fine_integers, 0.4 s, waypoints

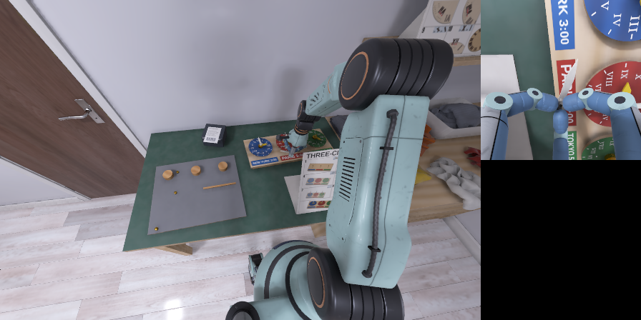R 489 -114 92, 0 1 -100, 87 -50 -1, 8, tips 0 -12 132, 10 6 132, -11 6 132. Base. Head -7 56. Camera 40 201 734, 56 -7 -83, -13 -99 0
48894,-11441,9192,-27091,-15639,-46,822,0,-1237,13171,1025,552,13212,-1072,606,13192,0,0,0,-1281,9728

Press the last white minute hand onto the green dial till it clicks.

54815,-20269,10192,-30370,-7957,-41,0,0,-1035,13022,816,458,13118,-800,451,13007,47,0,-1,-1283,9727
